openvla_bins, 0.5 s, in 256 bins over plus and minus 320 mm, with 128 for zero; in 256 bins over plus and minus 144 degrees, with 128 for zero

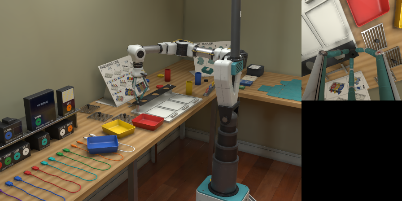R -80 -18 2393, 0 93 36, -100 3 -7, 26, tips 0 -16 198, 19 10 199, -18 10 199. Base. Camera 1794, 0 -93 -35

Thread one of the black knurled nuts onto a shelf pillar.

129 131 130 128 128 128 16 128 128 128 127 128 128 129 128 128 128 128 128
